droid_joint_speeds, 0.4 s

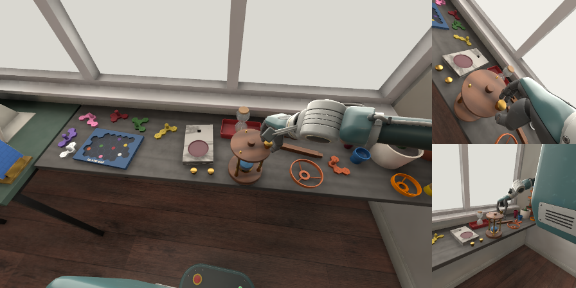R joints 106 52 -120 122 56 -46 59, 502 -94 199, 0 0 -100, 89 45 0, 31, tips 15 24 125, 24 69 126, 6 70 125, -10 40 66, -22 39 59. Torso joints 709. Base. Camera 126 8 662, 59 11 -80, 18 -98 0

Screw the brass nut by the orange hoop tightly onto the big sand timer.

[0.07, 0.03, -0.10, -0.34, 1.46, 0.50, -2.29, 0.68, 0.000, 0.000, 0.000, 0.000, 0.000, 0.000, 0.000, 0.000, 0.000, 0.000, 0.000, 0.000, 0.000, 0.000, 0.000, 0.001, 0.000, 0.000, 0.000]
